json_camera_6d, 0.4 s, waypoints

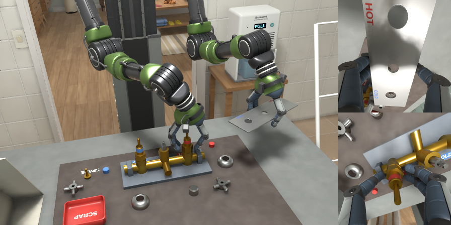R 57 104 992, -2 85 53, -100 -7 7, 42, tips 0 -30 146, 12 29 147, -12 29 146. L 304 15 1001, 4 85 52, 59 40 -70, 56, tips 0 38 145, 12 -35 146, -12 -35 146. Base. Camera 693, -4 -86 -51
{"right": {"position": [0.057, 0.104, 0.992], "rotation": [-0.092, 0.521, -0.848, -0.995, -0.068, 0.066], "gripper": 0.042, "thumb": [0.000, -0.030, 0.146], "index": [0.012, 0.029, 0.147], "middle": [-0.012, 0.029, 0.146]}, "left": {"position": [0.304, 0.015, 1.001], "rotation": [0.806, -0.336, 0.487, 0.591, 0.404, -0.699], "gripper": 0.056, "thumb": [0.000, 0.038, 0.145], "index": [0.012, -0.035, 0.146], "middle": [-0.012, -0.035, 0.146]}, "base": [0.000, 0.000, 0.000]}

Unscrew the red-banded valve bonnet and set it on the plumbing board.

{"right": {"position": [0.058, 0.104, 0.991], "rotation": [-0.597, 0.434, -0.675, -0.802, -0.328, 0.499], "gripper": 0.028, "thumb": [0.000, -0.023, 0.146], "index": [0.012, 0.022, 0.147], "middle": [-0.012, 0.020, 0.146]}, "left": {"position": [0.303, 0.015, 1.001], "rotation": [0.806, -0.336, 0.487, 0.591, 0.404, -0.699], "gripper": 0.041, "thumb": [0.000, 0.030, 0.144], "index": [0.012, -0.031, 0.145], "middle": [-0.012, -0.031, 0.146]}, "base": [0.000, 0.000, 0.000]}
